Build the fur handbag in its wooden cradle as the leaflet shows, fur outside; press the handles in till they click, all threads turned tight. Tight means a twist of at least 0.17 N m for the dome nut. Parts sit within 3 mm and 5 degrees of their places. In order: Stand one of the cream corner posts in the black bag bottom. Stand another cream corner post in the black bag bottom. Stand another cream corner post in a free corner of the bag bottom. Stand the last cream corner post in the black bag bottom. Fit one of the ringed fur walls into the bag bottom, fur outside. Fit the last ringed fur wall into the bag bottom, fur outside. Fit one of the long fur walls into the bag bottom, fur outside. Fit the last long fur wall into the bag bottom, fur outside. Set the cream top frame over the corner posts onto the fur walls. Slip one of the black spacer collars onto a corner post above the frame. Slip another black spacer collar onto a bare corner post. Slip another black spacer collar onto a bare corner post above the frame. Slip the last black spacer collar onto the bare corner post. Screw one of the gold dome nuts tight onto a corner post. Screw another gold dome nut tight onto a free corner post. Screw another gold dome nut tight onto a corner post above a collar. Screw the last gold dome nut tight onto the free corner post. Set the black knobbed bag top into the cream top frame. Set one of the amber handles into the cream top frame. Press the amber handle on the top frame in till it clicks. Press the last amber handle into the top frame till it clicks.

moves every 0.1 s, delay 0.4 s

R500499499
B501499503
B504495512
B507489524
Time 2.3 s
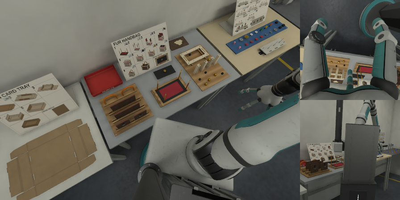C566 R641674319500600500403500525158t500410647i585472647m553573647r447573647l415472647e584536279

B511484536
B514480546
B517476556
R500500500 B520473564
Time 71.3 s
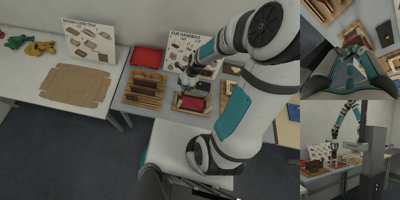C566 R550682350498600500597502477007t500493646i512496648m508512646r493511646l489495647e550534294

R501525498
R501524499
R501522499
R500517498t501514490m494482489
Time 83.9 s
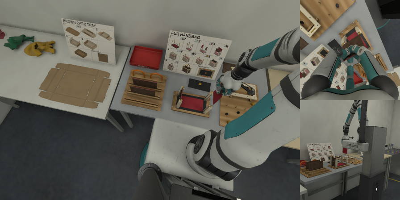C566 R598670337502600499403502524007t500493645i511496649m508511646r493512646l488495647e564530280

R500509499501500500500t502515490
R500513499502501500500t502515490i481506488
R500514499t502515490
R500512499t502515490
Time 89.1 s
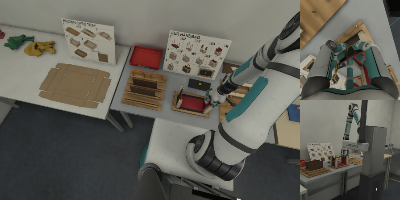C566 R599706337501600502403501525032t500477647i523493647m514519646r485520647l477493646e580548305

R498467499t500495500i505499500m503504500r498503500l496498500
R495470500500502500500t500494500i506498500m503505500r497504500l495498500
R484478502499507501500
R471486505499512501500
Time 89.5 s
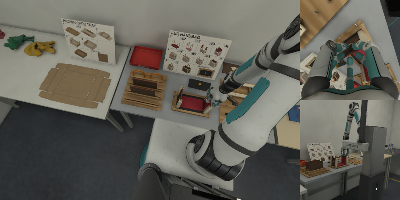C566 R599700337501600502403501525032t500477647i523493647m514519646r485520647l477493646e577544301

R456491508500517501500
R445494509500521501500
R440497510500523501500
R439499510500524501500
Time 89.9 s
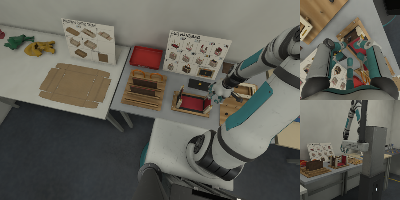C566 R595688338501600502404500529042t500471647i528491647m517523646r483523647l473491646e570536293

R438501510500524501500
R438503510500524501500
R439504510501524502500
R439504511501525502500
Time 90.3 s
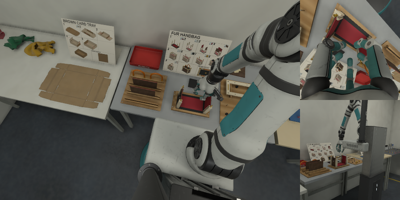C566 R573685342501600501417500556043t500470647i529491647m517524646r483524647l472491646e560534292

R439505511500525502500
R439507511500524501500
R439508511500524501500
R439509511500524502500
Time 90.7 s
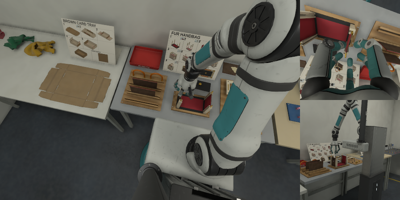C566 R546686348502600501443500582043t500470647i529491647m517524646r483524647l472491646e548535296

R440511510501524502500
R441512510501523501500
R448514509500520501500
R458516507500517502500
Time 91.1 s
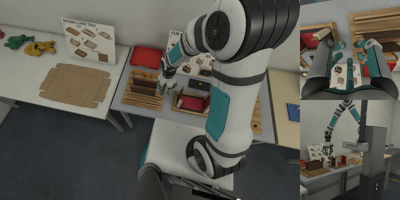C566 R519689353502600500477500597043t500470647i529491647m517524646r483524647l472491646e535540301

R474514505500511502500
R487511502500506501500
R496506500
hold
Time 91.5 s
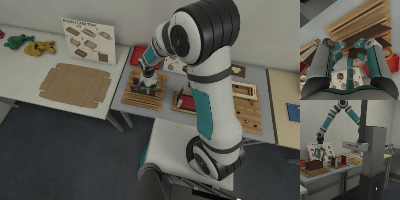C566 R494695358502600500510500599043t500470647i529491647m517524646r483524647l472491646e522548307

hold
hold
R500503500
R499508501501500500500
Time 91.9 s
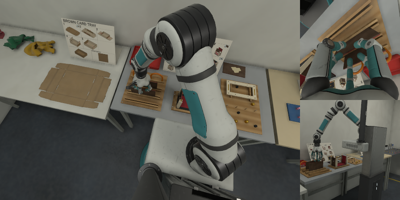C566 R487700359501600500522500598043t500470647i529491647m517524646r483524647l472491646e516553310

R500513501
R500516500
R501514500
R501509499
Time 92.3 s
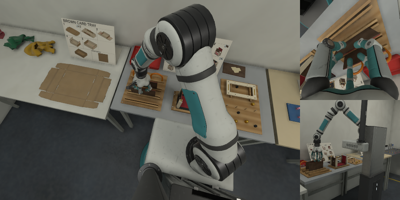C566 R486700360500600500522500598043t500470647i529491647m517524646r483524647l472491646e516554310

R501504498
hold
hold
Rt500502500i498501500m499499500r501498500l501501500
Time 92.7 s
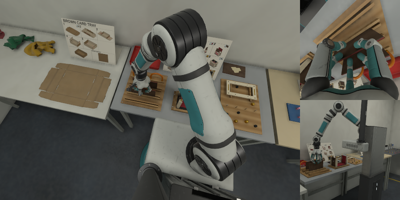C566 R486707360500600500522500598043t500470647i529491647m517524646r483524647l472491646e514558313

Rt500506500i495502500m497496500r503496500l504502500
Rr503496500
Rt500506500i495502500m497496500r504495500l505501500
Rt500506500i495502500m497496500r504495500l505501500
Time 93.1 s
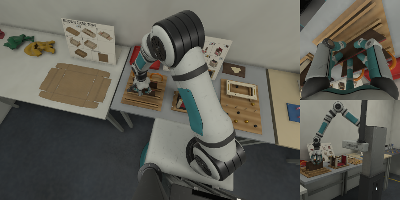C566 R486708360500600500522499598043t500470647i529491647m517524646r483524647l472491646e514559314

Rt500506500i495501500m497496500r504495500l505501500
Rt500506500i495501500m497496500r504495500l505502500
Rt500506500i494502500m497496500r504495500l505502500
Rt500506500i495502500m497496500r504495500l505502500
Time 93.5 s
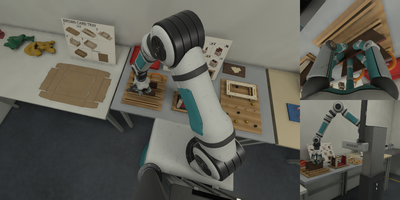C566 R486708360500600501522499598032t500477647i524493647m514520647r486519647l476492647e514559314

Rt500506500i494502500m497495500r504495500l505502500
Rt500506500i494502500m497495500r501499499l506502500
Rt500506499i493502499m497495499l506502499
Rt500506499i492503498m499499499l507503498
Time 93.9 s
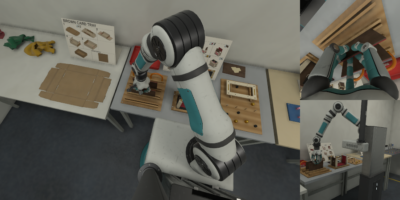C566 R486708360500600501522499598019t500485647i518494647m511516647r490514648l482494647e514559314

Rt500505499i492503498r500499499l508503498
Ri491504500
R501499499i490503500l508503498
Rm500498499l509503500
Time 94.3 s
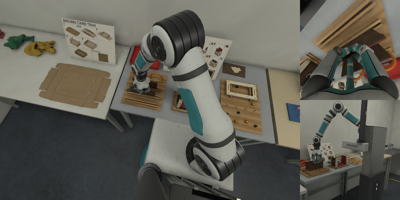C566 R486708360500600501522499598011t500491647i514495648m509513648r491513648l485494648e514559314

Ri491503497m499497499r501497498l510503500
Rt500505497i488504493m497493497r504493496l509503494
hold
Ri489504493l507503492
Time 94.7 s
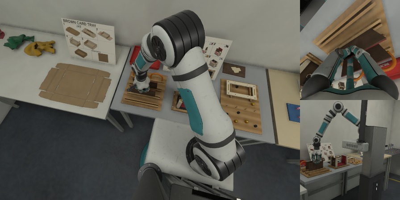C566 R486708360500600501522499598012t500493647i511496652m509515647r490514648l488496649e514559314

Ri490504494
R501495499l507503495
R501489499t500503498
R501479499i490504495
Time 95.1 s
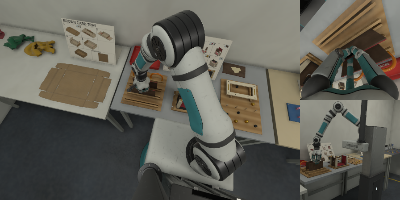C566 R486708360500600500522500598009t500494647i510497651m508514647r491514647l488496649e514559314

R502468498t500508495i482506490m493488493r507488493l515505491
R509460496t500513491i475508483m489482487r510482488l522507485
R520455492t500514491i474509482r511482487
R533456488r510483488l522507485
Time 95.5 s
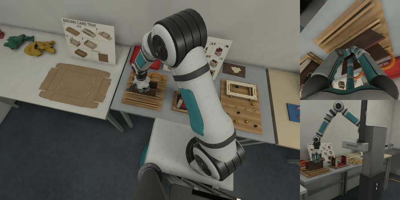C567 R486705360500600500522499598009t500495646i510497650m508514647r492514647l488497648e515557313

R543460485i475508483
R550466482499500500500i474508483m492483489
R553470481
R555474481499500500500
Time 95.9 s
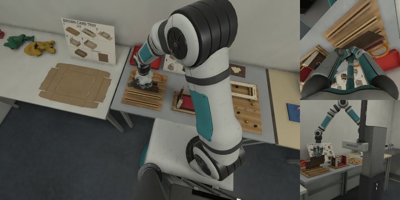C566 R492688358500600501522499598005t500496645i509498650m506513646r494512646l490496647e521546304

R556477480t500513492
R557481480r509483488
R558483480499501499500
R559486479
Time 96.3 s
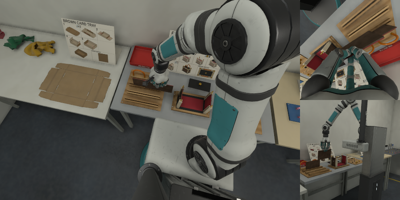C566 R513674351499600500522500598005t500496645i509497650m506513646r494512646l490496647e535534291

R559488479
R559492480499500499500
R558497480
R550503483499500499500
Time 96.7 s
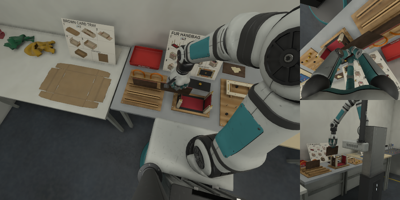C566 R538666342499600500523501597005t500496645i509497650m506513646r494512646l490496647e546528276

R539510486
R524514492m493483489
R511514497
R504510498
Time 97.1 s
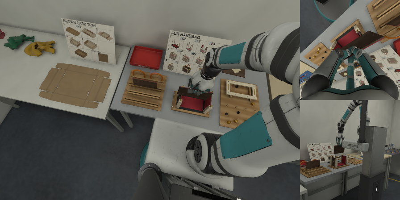C566 R562663333498600499523501597005t500496645i509497650m506513646r494512646l490496647e551526267

R502505499
R501501499
hold
Rr508482488
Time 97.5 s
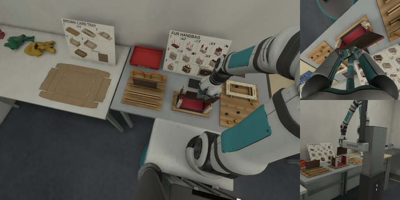C566 R571669330499600498523502597005t500496645i509497650m506513646r494512646l490496647e554526270

R500501500498500502500
R500505501495500504500
R501510502494500505500
R501515502494500504500
R501514501496499503500
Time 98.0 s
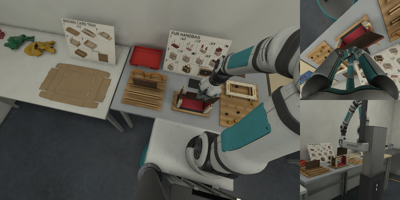C566 R571670330499600498523502597005t500496645i509497650m506513646r494512646l490496647e554526271

R501509499
R501506498
R500505498
R500505499
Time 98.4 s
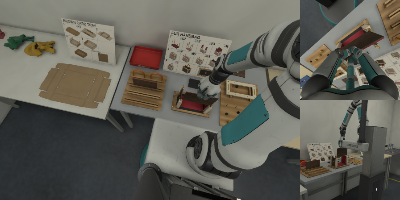C566 R571674331493599490522511597005t500496645i509497650m506513646r494512646l490496647e557529280

R500505499m494483489
R500505499
hold
hold
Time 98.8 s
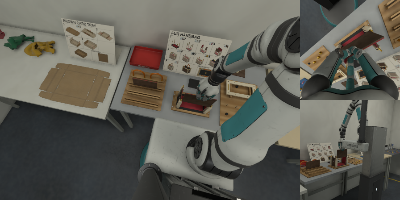C566 R571678331492599489521513597005t500496645i509497650m506512646r494512646l490496647e559531285

R498501499
R498497499
R498492498
R499490498m494483490
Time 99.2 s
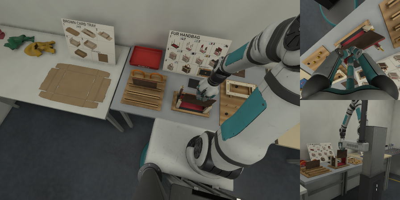C566 R571679331492599489521513597005t500496645i509497650m505512645r494512646l490496648e559531286

R500489499
R501492499
hold
hold
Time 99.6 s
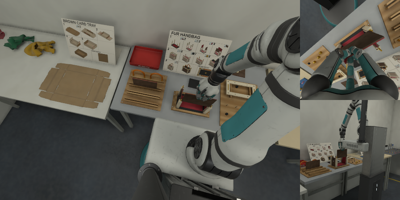C566 R570677331492599489521513597005t500496645i509497650m506512646r494512646l490496647e559530284

hold
R500503499
R500506499
R500508499500500499500
R500508499
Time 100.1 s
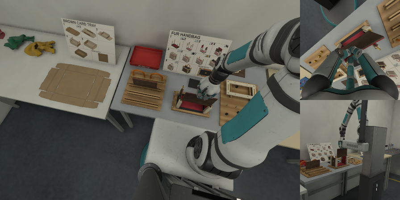C566 R571675331492599489521513597005t500496645i509497650m506512646r494512646l490496647e558529282

R500507499
R501505499m494482489
R501503499
hold
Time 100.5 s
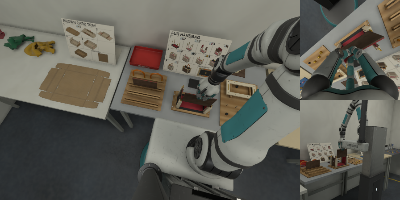C566 R570677331493599489521513597005t500496645i509497650m506512646r494512646l490496647e558530284

hold
Rr508481487
hold
R501502498
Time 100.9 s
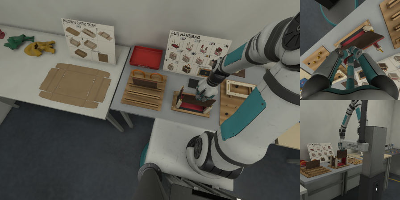C566 R570680331493599489521513597005t500496645i509497650m506512646r494512646l490496647e559531286

R501506498501501500500
R501514499
R501521499m495482490
R501524499
R500525499
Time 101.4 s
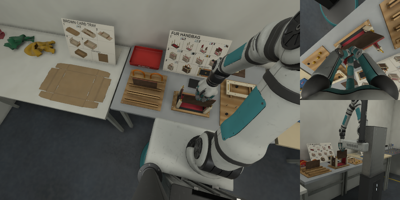C566 R570681331493599489521513597005t500496645i509497650m506512646r494512646l490496647e559531287

R500525499
R501524499
R501524499
R500522499
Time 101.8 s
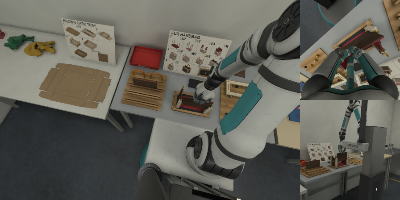C566 R570690331493599489522512597005t500496645i509497650m506512646r494512646l490496647e562535294

R500517499
R500511499
R500505498
Rt500510494i480507487m495488492r506486491l517506489
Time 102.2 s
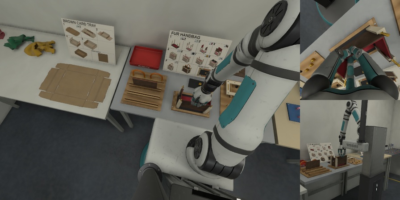C566 R571701331493599489522512597005t500496645i509497650m506512646r494512646l490496647e565542304

Rt500503498i493502496m499495498r502495497l506502497
Rt500499500i500500499m501500500r500501500l499500500
Ri501500499
Rt500499500m501500500r499500500
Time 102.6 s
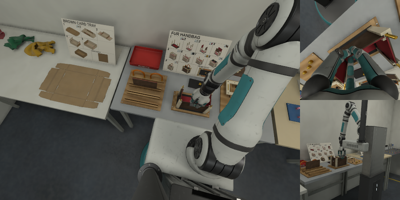C566 R570705331493599490522512597004t500496645i509497650m506512646r494512645l490496647e566546309

Ri501500498m501501500r499500500l500500499
R500501499t500497500i502500499m502502500r498502500l498500499
Rt500491500i506499498m505505500r495506500l496499499
Rt500487501i508498498m509509500r491510501l493498499
Rt500485501i510497498m509510500r490510501l491498499
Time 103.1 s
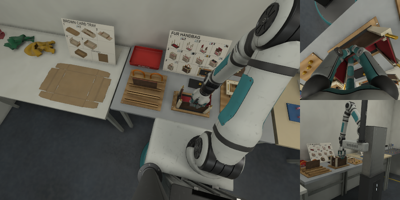C566 R570705331493599490522512597008t500494646i512496650m507513646r493513646l487495648e566546309

Ri508498499m506506501r494506501
Ri504499499m502502501r498502500l496499500
Rt500498500m500499501r500499500
R501499498m499498500r501498500
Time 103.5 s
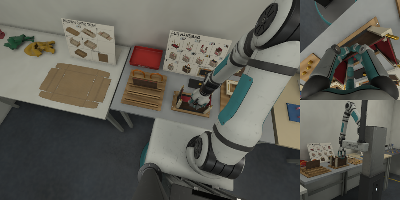C566 R570706331493599489522512597021t500486646i516494648m511518646r489518646l484494647e566546309

R500499497m498497500r501497500
Rm498497500r502497500
hold
Rr502498500
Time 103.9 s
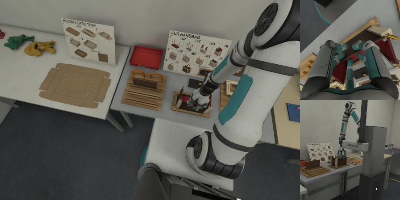C566 R570706331493599489522512597038t500476646i523493646m516523647r483523646l477493647e566546309

hold
R501498499
R501494499
R501487499
R500479499500499500500
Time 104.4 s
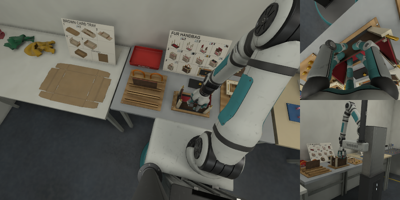C566 R570706330493599489522512597033t500476646i523493646m514520647r486520647l477493647e566546309

R498473499500498500500t500498500i502499500m501501500r499501500l498499500
R492476503501491501500t500494500i505498500m503504500r497504500l495498500
R485482508502482502500i505498501r496505500l494498500
R475487514503471503500r497504500
